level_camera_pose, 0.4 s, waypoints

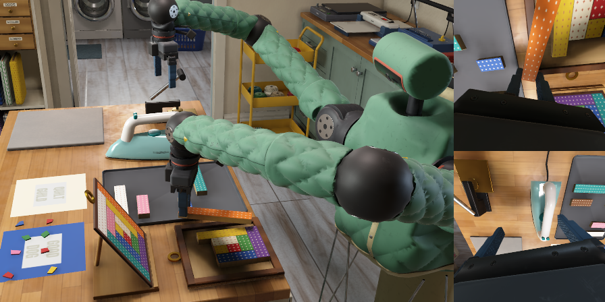R -175 534 1519, 0 100 0, 46 0 -89, 110. L -81 703 1059, -1 100 1, -11 0 -99, 29. Camera 1669, 1 46 89, 100 -3 0
R456633630500600500546500411110 L480676515499600501489500401029

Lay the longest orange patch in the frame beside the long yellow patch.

L483677507500600500517500402020
